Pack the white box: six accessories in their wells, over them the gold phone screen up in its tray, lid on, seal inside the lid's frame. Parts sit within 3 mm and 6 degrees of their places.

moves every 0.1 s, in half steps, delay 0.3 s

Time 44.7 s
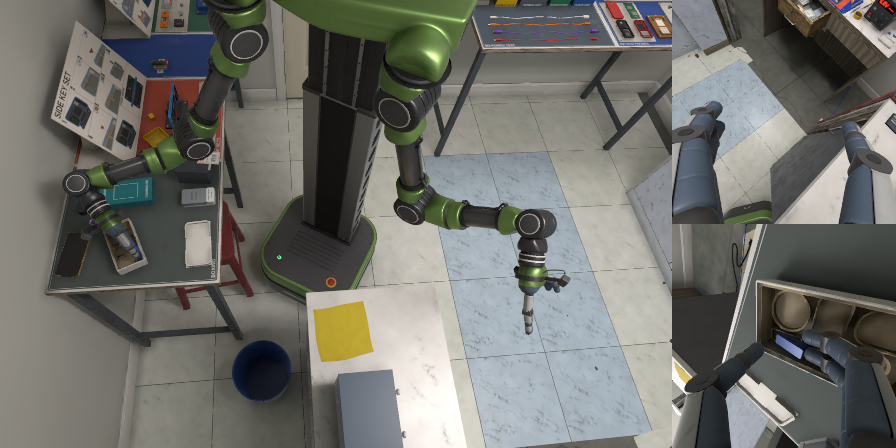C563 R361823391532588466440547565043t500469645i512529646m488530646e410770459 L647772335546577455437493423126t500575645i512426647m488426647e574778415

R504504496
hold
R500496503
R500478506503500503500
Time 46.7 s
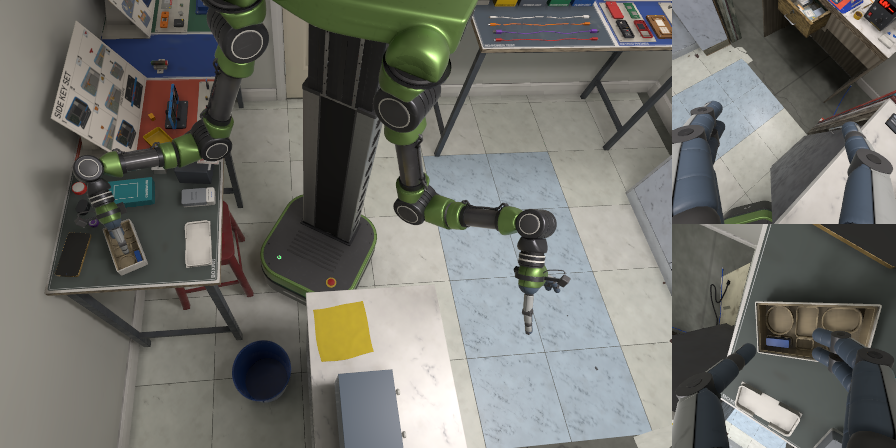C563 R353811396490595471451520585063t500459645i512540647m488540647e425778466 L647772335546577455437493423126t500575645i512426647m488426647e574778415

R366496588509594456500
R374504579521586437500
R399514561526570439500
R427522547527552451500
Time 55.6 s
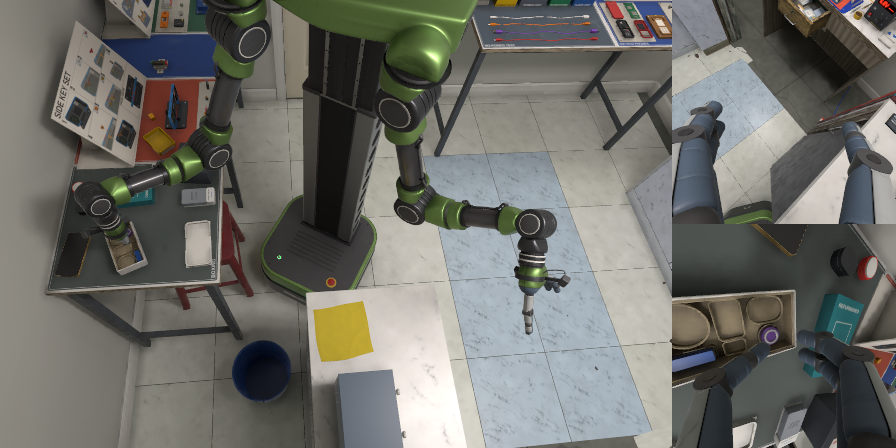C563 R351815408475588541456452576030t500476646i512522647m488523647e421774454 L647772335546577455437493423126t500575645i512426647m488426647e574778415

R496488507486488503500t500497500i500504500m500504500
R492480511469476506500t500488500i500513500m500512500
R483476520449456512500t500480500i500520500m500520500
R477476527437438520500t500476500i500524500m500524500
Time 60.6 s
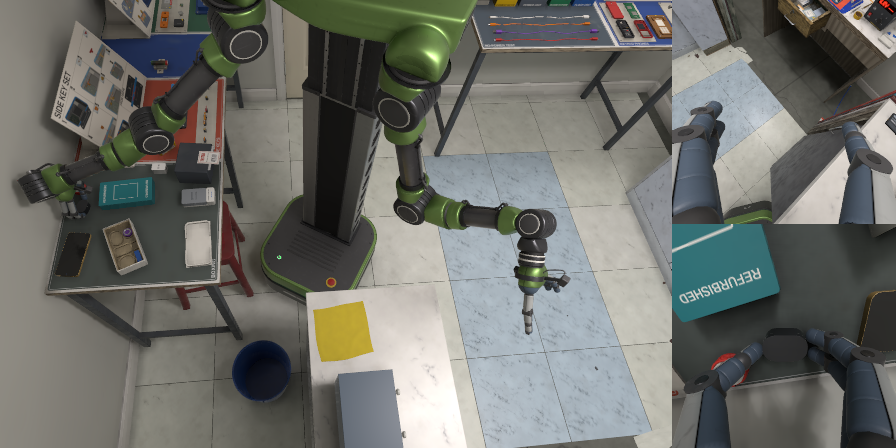C563 R311828432500600500498500400046t500469645i512531647m488533647e387750450 L647772335546577455437493423126t500575645i512426647m488426647e574778415

Rt500505499i500496499m500497499
Rt500509498i500494499m500496499
Rt500511497i500492498m500494498
Rm500493498
R501494501t500509498
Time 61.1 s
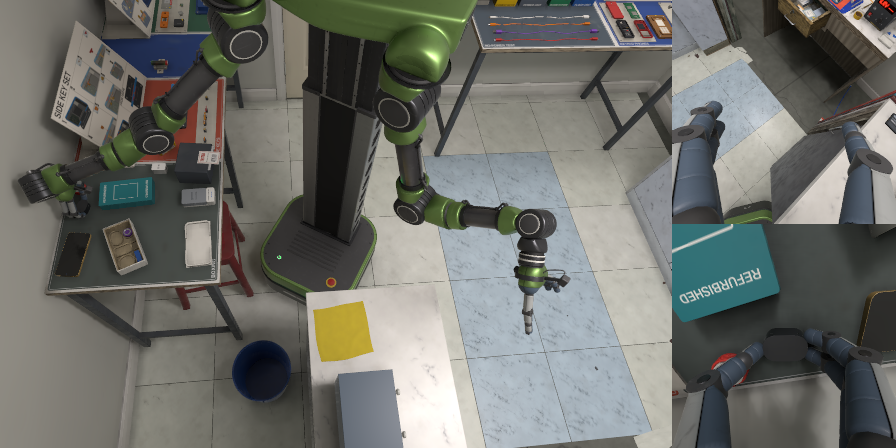C563 R311828432500600500498500400042t500471645i512530647m488530647e387750450 L647772335546577455437493423126t500575645i512426647m488426647e574778415

R504466499i500492498
R513436493500494500500
R539410468500480500500
R572404442500464500500
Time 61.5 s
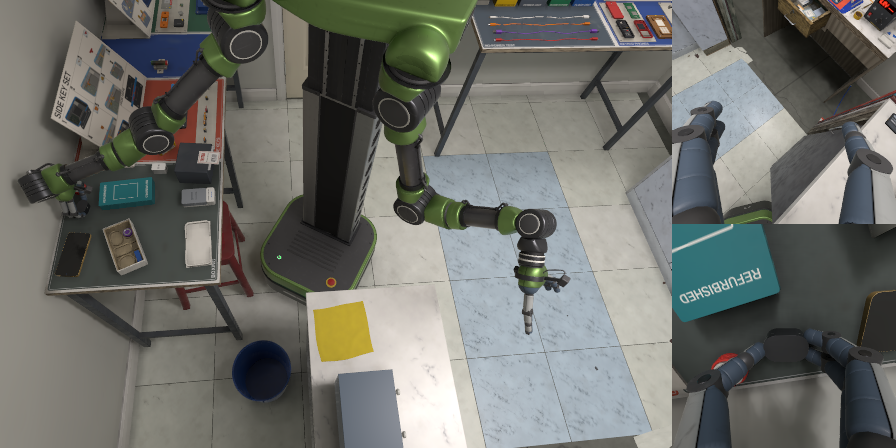C563 R311827432500600500498500400041t500472645i512530647m488530647e387750450 L647772335546577455437493423126t500575645i512426647m488426647e574778415

R603418416500450500500
R625436398500440500500
R636460390501434499500
R635480388501432499500
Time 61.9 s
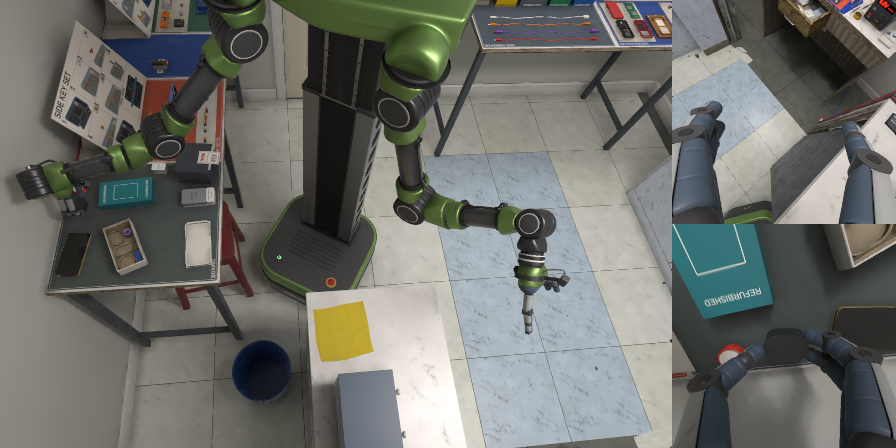C563 R318814425499600500512500401041t500472645i512530647m488529647e397759450 L647772336546576455437493423126t500575645i512426647m488426647e574778415

R616502406501442499500
R588520429499456499500
R553526459499474499500
R528524480
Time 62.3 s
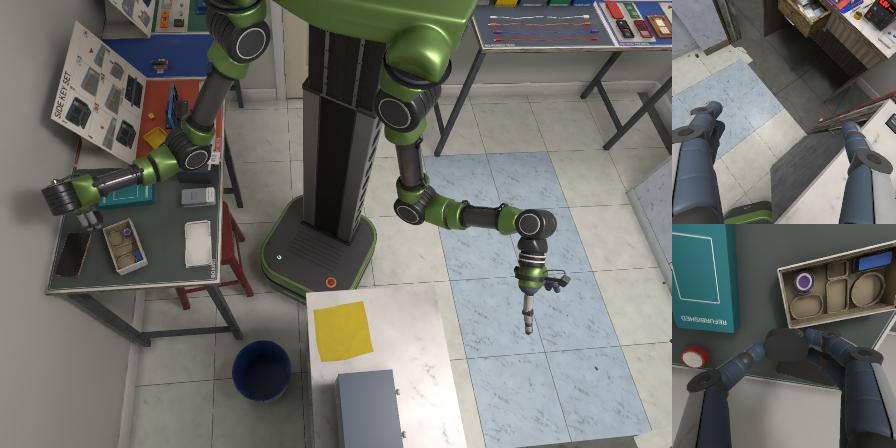C563 R336809410499600500541500409041t500472645i512530647m488529647e408766447 L647772335546577455437493423126t500575645i512426647m488426647e574778415

R511518494
hold
hold
hold
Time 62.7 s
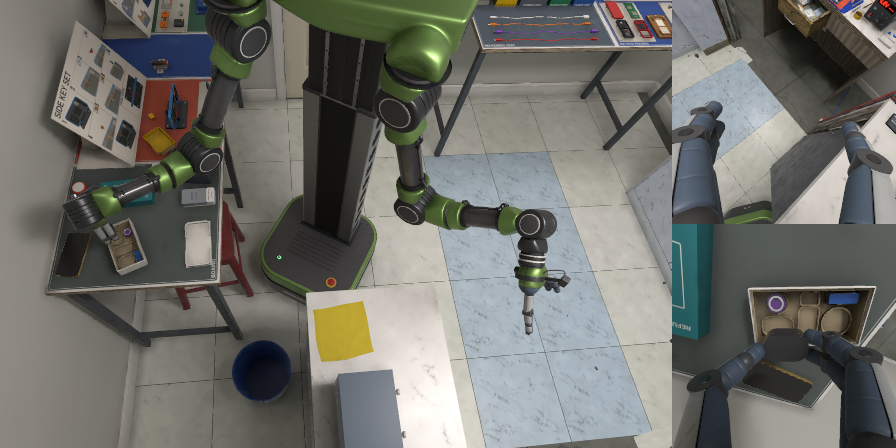C563 R344812403500600500554500416041t500472645i512530647m488529647e416769447 L647772335546577455437493423126t500575645i512426647m488426647e574778415

hold
R499522501
R499544501500498500500
R499558501
R499556501
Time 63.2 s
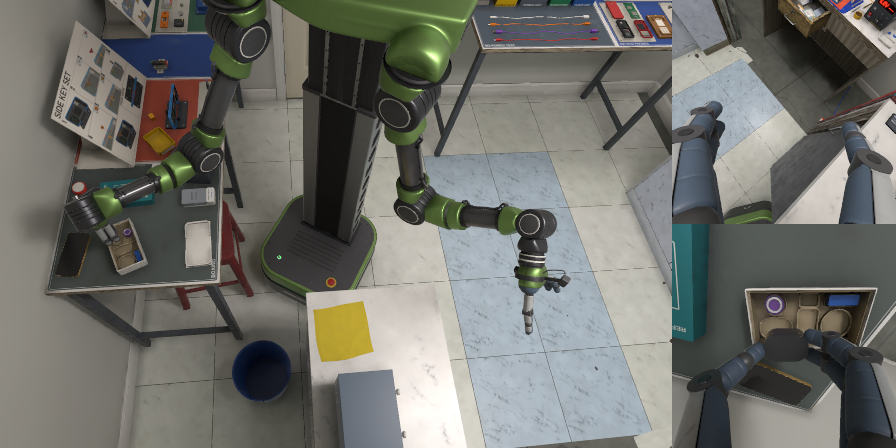C563 R345813403500600500554500416041t500472645i512530647m488529647e416769447 L647772335546577455437493423126t500575645i512426647m488426647e574778415

R499544501
R499530501
hold
hold
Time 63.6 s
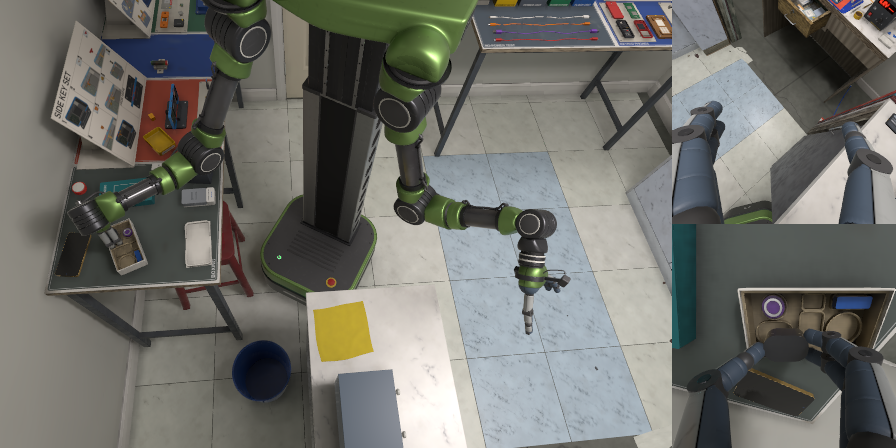C563 R344822402500600500555500417041t500472645i512530647m488529647e417770447 L647772335546577455437493423126t500575645i512426647m488426647e574778415

R500502503
hold
hold
hold
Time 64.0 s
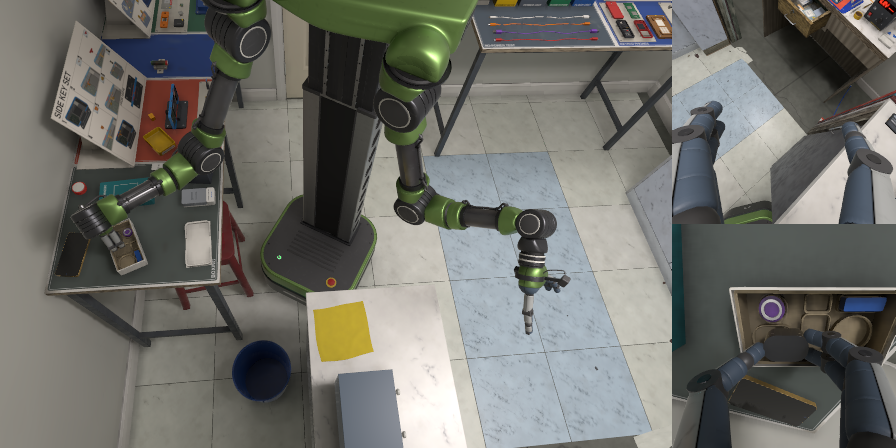C563 R344824402500600500555500417041t500472645i512530647m488529647e417770447 L647772335546577455437493423126t500575645i512426647m488426647e574778415

R501498501501500501500t500507499i500494499m500495499
R501498501507500504500t500502500i500498500m500498500
R501494499519500512500t500499500i500501500m500501500
R504490496530500521500t500498500i500502500m500502500
R506486494542500529500t500497500i500503500m500503500
R506484494547500532500
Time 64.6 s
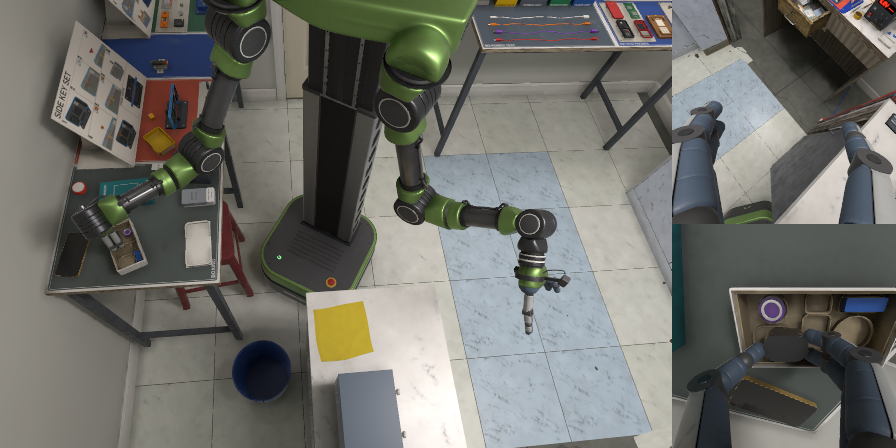C563 R344825402499600501555501417041t500471645i512530647m488530647e417770447 L647772335546577455437493423126t500575645i512426647m488426647e574778415

R500484503537500525500
R495486511523500517500t500498500
R490494519
R491500521
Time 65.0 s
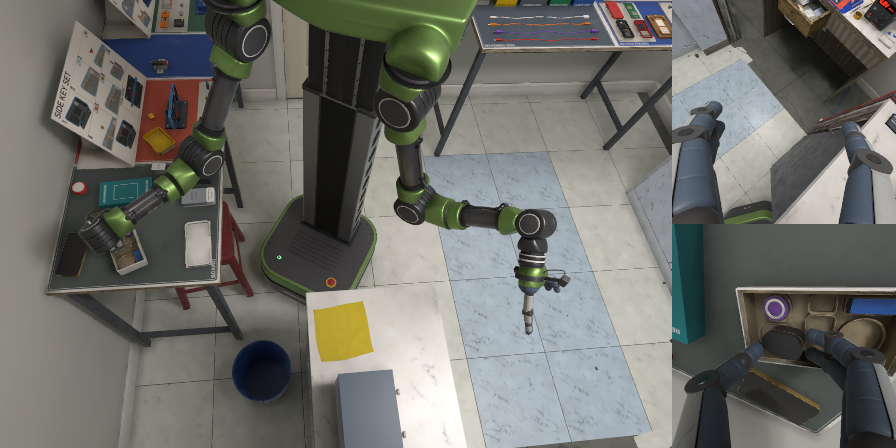C563 R345823402486597522553526419047t500468645i512532647m488532647e418767441 L647772335546577455437493423126t500575645i512426647m488426647e574778415

R492504520
R493506516
R496506510
R497508506
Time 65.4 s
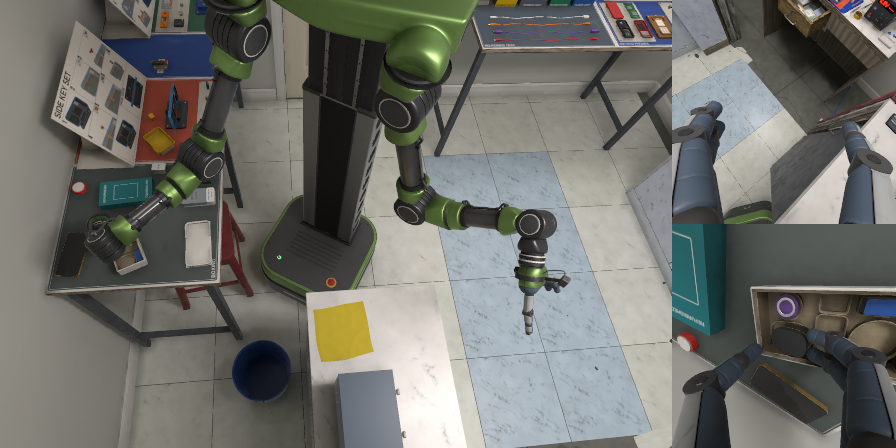C563 R343822404481594529552534422049t500467645i512533647m488533647e418768441 L647772335546577455437493423126t500575645i512426647m488426647e574778415

hold
R500500503m500499500
R501482499497500497500
R504464496496500496500
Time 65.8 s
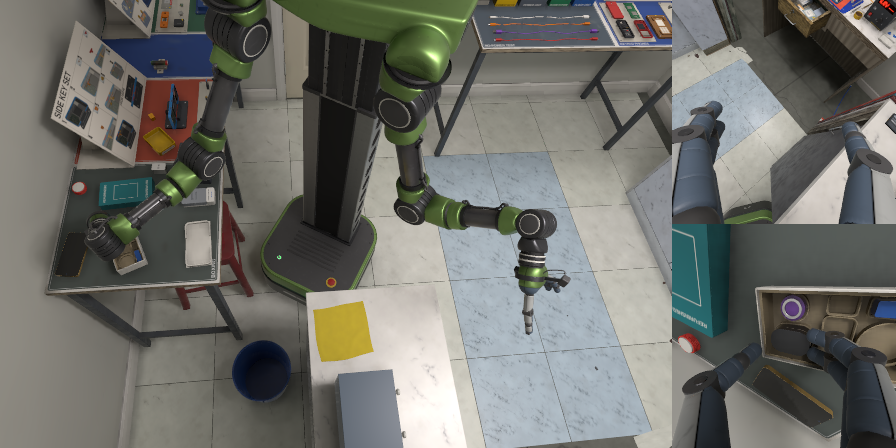C563 R343823405481594529552534422049t500467645i512533647m488533647e418768441 L647772335546577455437493423126t500575645i512426647m488426647e574778415

R503450494493500496500
R503448497
R500462500
R501478501
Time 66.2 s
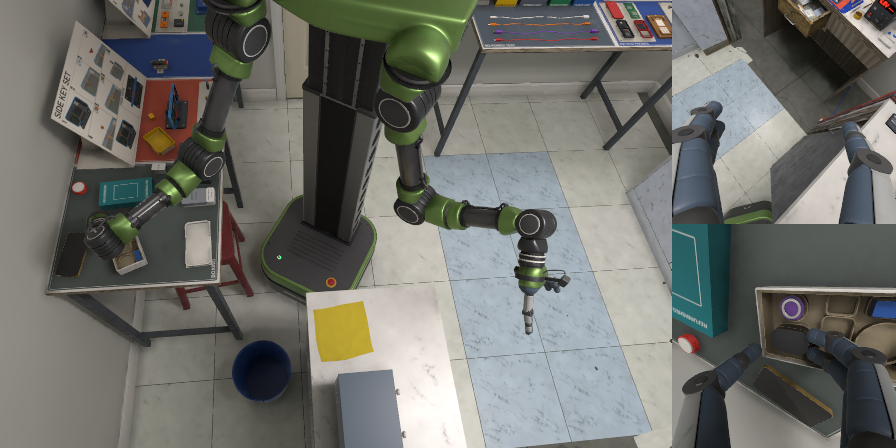C563 R343821405482594528552533421049t500467645i512533647m488533647e418768442 L647772335546577455437493423126t500575645i512426647m488426647e574778415

R500490503
hold
hold
hold
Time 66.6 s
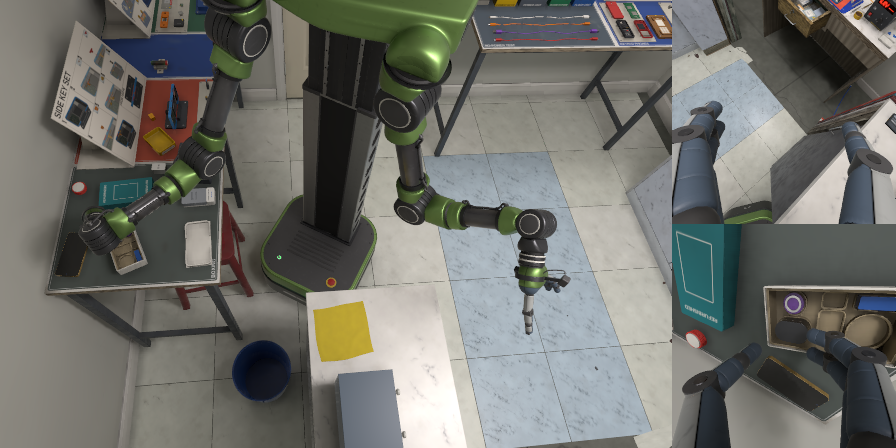C563 R343815405483595525552531421049t500467645i512533647m488533647e418768442 L647772335546577455437493423126t500575645i512426647m488426647e574778415

R489488514486498506500t500492500i500508500m500508500
R477478530471494513500t500484500i500515500m500515500
R459474557448488528500m500515500
R442474580434482540500
R427478602435480551500
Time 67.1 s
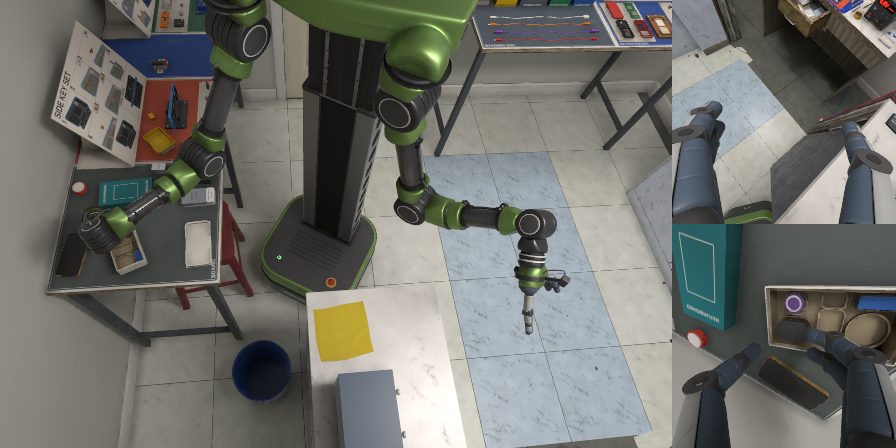C563 R343814405481596523552529420055t500463646i512536647m488535647e420770445 L647772335546577455437493423126t500575645i512426647m488426647e574778415

R415478612445480555500t500499500
R406482618470484543500
R401486618495488526500
R393492617517492494500
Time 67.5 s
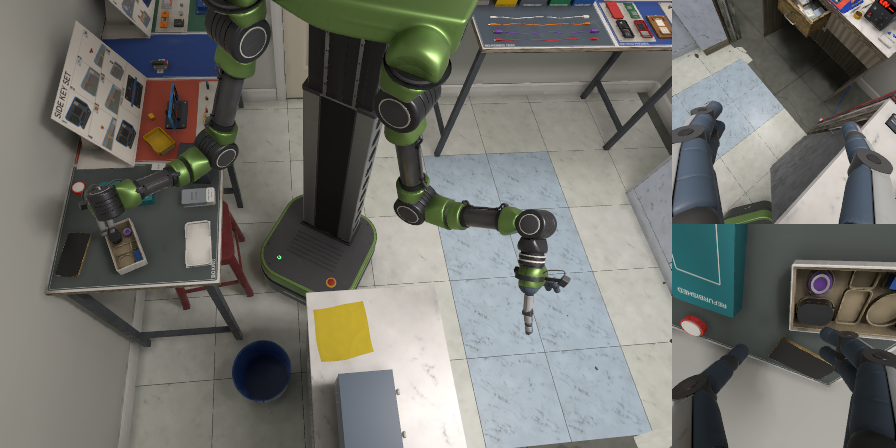C563 R333811416462592491555515418079t500451645i512547647m488548647e430779463 L647772335546577455437493423126t500575645i512426647m488426647e574778415

R389498615533494465500
R390500608536494437500
R402504600534492422500
R424510579524492426500
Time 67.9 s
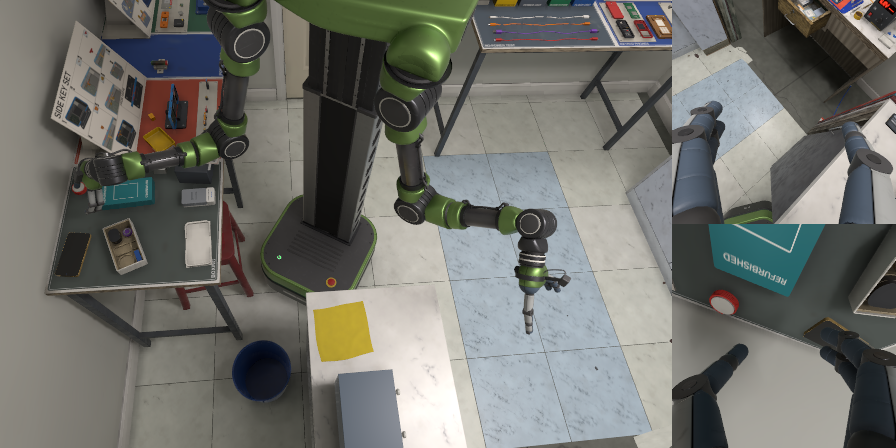C563 R319809433454587484559517421080t500451645i512548647m488548647e427778467 L648772335546577455437493423126t500575645i512426647m488426647e574778415

R449518559514494442500
R472520535506496465500
R489518517
hold
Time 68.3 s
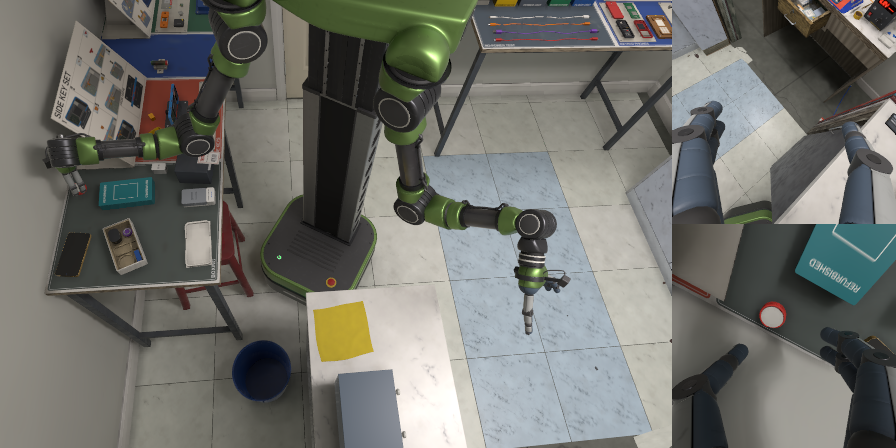C563 R305811447489599499566506425080t500451645i512548647m488548647e401766463 L647772335546577455437493423126t500575645i512426647m488426647e574778415

R501506501
hold
hold
hold
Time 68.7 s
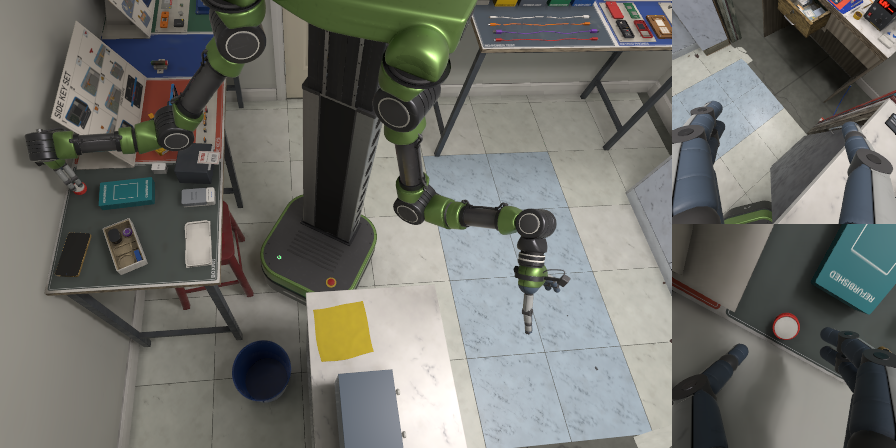C563 R303813451500600500568500426080t500451645i512548647m488548647e397763463 L647772335546577455437493423126t500575645i512426647m488426647e574778415

hold
hold
R501526501t500508500i500492500m500492500
R503554500t500512500i500488500m500489500
R503576500t500512500m500488500
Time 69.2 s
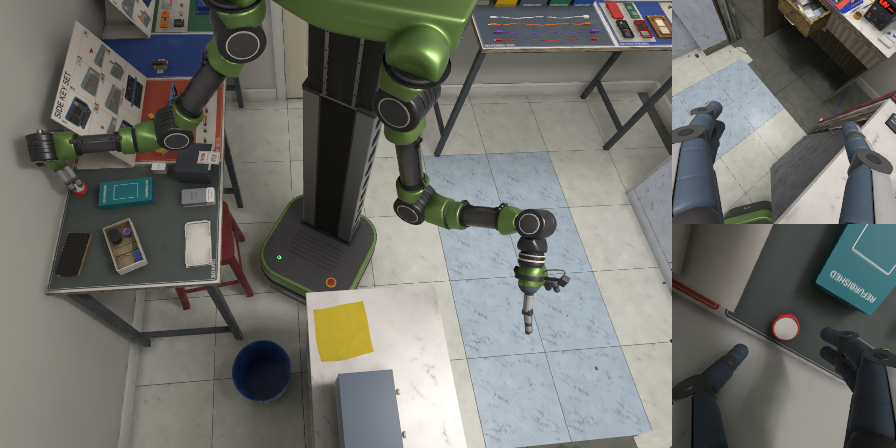C563 R303814451500600500568500426080t500451645i512548647m488548647e397763463 L647772335546577455437493423126t500575645i512426647m488426647e574778415

R503578500t500502500i500499500m500499500
R503562500t500504499i500497499m500496499
R501544501499500501500t500503500i500496500m500496500
R501524501t500503500i500498500m500497500
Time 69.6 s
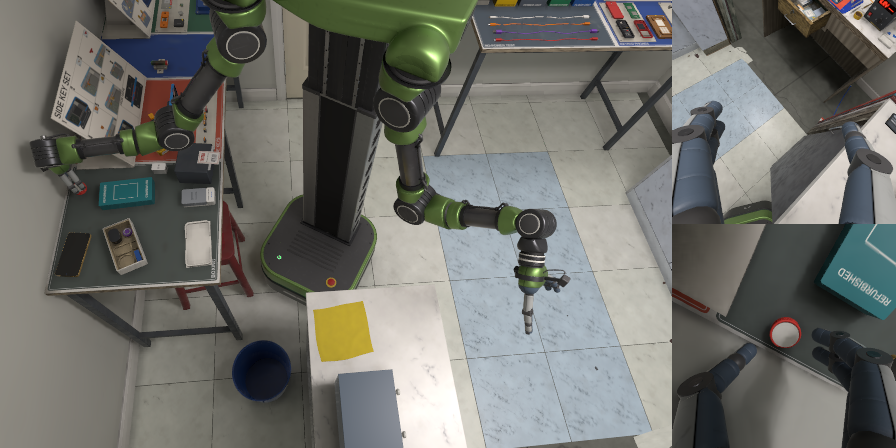C563 R303823450500600500568500426058t500462646i512537647m488538647e397763463 L647772335546577455437493423126t500575645i512426647m488426647e574778415

Rt500506500i500495500m500496500
Rt500501500i500499500m500499500
Rt500504499i500496499m500496499
Rt500500501i500499500m500498500
